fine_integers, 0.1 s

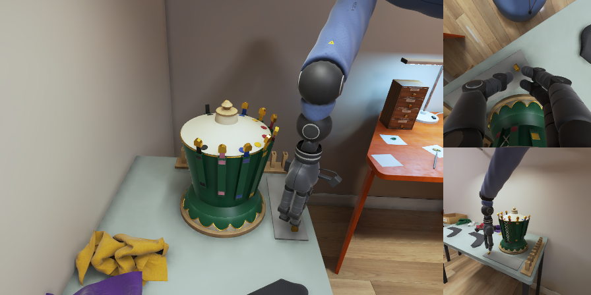R 557 15 66, -1 0 -100, -1 100 0, 13, tips 0 -18 177, 15 17 178, -15 17 178. Base. Camera 371 604 619, 51 -69 -52, -79 -61 3
55660,1515,6598,195,-31333,-71,1260,0,-1820,17687,1517,1716,17807,-1517,1664,17791,0,0,0

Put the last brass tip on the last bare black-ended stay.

55665,1516,6409,198,-31391,-71,1246,0,-1816,17692,1517,1715,17749,-1517,1625,17764,4,5,0
